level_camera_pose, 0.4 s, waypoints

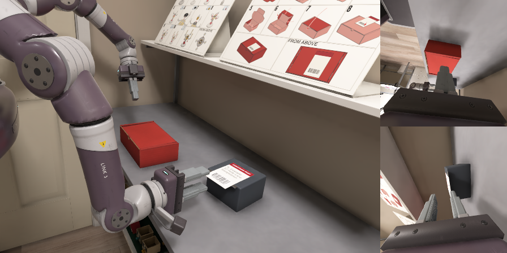R 51 356 551, 78 5 63, -4 100 -4, 34. L -194 295 1011, 26 82 -51, 88 1 47, 0. Base. Camera 454, 3 37 93, 100 -7 0
R513589388578505563496600496034 L451574503526582449588501547000 B500500500

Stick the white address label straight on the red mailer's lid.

R521594394577505564497600496034
